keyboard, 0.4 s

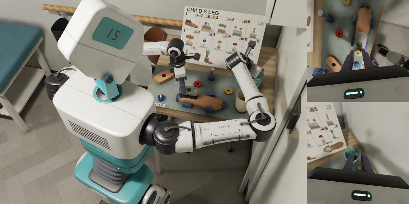R 398 1081 977, 55 70 45, 63 0 -77, 26. L 56 1163 965, 11 99 1, 8 0 -100, 32. Base. Camera 1285, -6 80 60, 100 7 0

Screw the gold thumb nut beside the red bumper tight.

L> a1 f1 k2 q26 j5
